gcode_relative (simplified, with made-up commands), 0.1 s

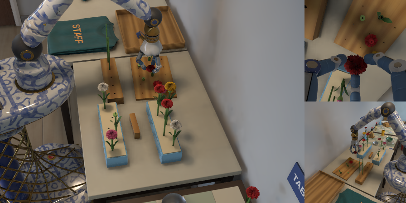R 514 -170 162, 0 0 -100, 90 -43 1, 36, tips 0 -25 147, 23 13 146, -23 14 146. Base. Camera -184 -1195 1225, 40 57 -72, 84 -54 4

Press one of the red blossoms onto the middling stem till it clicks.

G91 G1 X-17.9 Y-12.6 Z8.6 A0.0 B0.0 C0.0 S21.7
